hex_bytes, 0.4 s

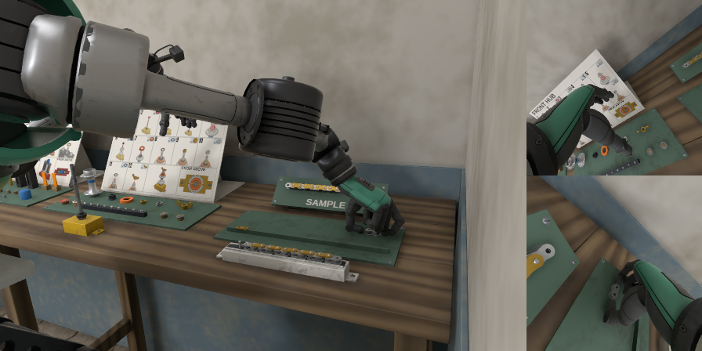R 206 368 772, -1 100 -1, 90 0 -43, 22, tips 16 21 106, 17 72 107, 6 45 64, -10 42 57, -22 42 51. L -218 147 989, 0 100 0, -43 0 -90, 96, tips 15 12 123, 21 -106 124, 4 -106 125, -13 -107 122, -28 -104 102. Base. Camera 370, -2 28 96, 100 6 0

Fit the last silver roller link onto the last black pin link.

7FC803724800800800C6C80F8108008047ED7FF8007FF8518037ED8397F97ED830800800800800800800000800800800800800800800800800800800800800800800800800800
